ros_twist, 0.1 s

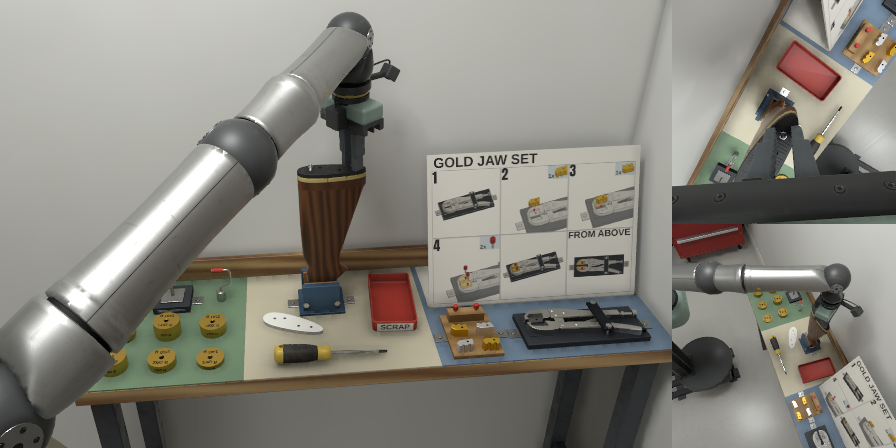R 634 -416 310, 4 -3 -100, -81 -59 -2, 15. Camera -435 -286 821, 86 -8 -51, -10 -100 -1

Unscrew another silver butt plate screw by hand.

twist: {linear: {x: 0.000, y: 0.000, z: 0.000}, angular: {x: 0.05, y: -0.07, z: -2.09}}
gripper: {position: 0.015}
